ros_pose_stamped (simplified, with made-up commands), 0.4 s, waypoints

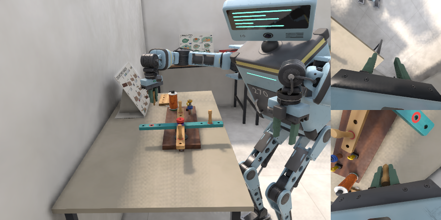R 570 -341 173, -1 0 -100, 96 27 -1, 17. L 414 331 212, 0 1 -100, 0 100 1, 48. Base. Camera 1037 789 617, -39 -84 -38, -89 45 -7
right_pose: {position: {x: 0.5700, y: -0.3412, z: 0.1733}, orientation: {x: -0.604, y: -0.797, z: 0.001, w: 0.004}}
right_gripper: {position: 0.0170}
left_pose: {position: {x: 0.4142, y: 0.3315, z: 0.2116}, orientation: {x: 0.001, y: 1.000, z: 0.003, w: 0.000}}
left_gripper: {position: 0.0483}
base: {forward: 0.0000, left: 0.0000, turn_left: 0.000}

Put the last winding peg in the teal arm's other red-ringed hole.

right_pose: {position: {x: 0.6381, y: -0.2314, z: 0.1645}, orientation: {x: -0.575, y: -0.818, z: -0.004, w: 0.001}}
right_gripper: {position: 0.0010}
left_pose: {position: {x: 0.4141, y: 0.3316, z: 0.2114}, orientation: {x: 0.002, y: 1.000, z: 0.003, w: 0.000}}
base: {forward: 0.0001, left: 0.0002, turn_left: 0.000}
